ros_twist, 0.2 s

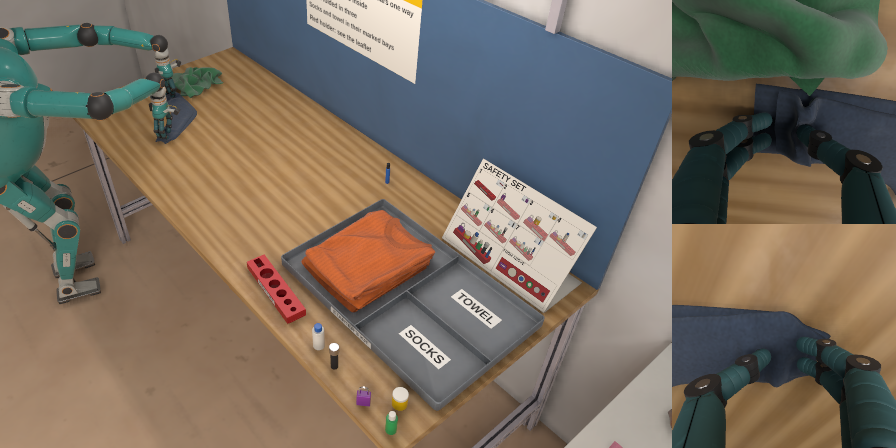R 564 -221 21, 0 1 -100, -62 -78 -1, 25, tips 0 -22 145, 12 20 146, -12 21 146. L 651 75 25, 0 1 -100, 30 -96 -1, 25, tips 0 22 146, 12 -20 147, -12 -20 147. Base. Camera 301 -2466 1488, 30 67 -68, 91 -42 -1

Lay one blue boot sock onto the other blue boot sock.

right_twist: {linear: {x: -0.004, y: -0.009, z: 0.000}, angular: {x: 0.00, y: 0.00, z: 0.00}}
right_gripper: {position: 0.031}
right_thumb: {thumb_x: 0.000, thumb_y: 0.000, thumb_z: 0.000}
right_index: {index_x: 0.000, index_y: 0.000, index_z: 0.000}
right_middle: {middle_x: 0.000, middle_y: 0.005, middle_z: 0.000}
left_twist: {linear: {x: -0.005, y: 0.010, z: 0.000}, angular: {x: 0.00, y: 0.00, z: 0.00}}
left_gripper: {position: 0.031}
left_thumb: {thumb_x: 0.000, thumb_y: 0.012, thumb_z: -0.001}
left_index: {index_x: 0.000, index_y: -0.011, index_z: -0.001}
left_middle: {middle_x: 0.000, middle_y: -0.012, middle_z: -0.001}
cmd_vel: {linear: {x: 0.000, y: 0.000}, angular: {z: 0.00}}
